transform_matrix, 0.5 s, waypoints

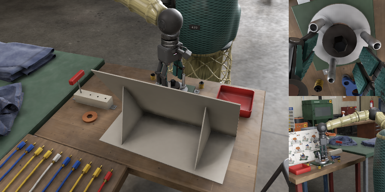R 736 30 79, 0 -1 -100, 85 -52 0, 70. Camera 1534 289 658, -71 -34 -62, -38 92 -7
matrix: 0.520 0.854 0.001 0.736 0.854 -0.520 -0.006 0.030 -0.004 0.004 -1.000 0.079; gripper: 0.070

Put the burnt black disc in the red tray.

matrix: 0.515 0.857 -0.002 0.735 0.857 -0.515 -0.001 0.029 -0.002 -0.001 -1.000 0.062; gripper: 0.069
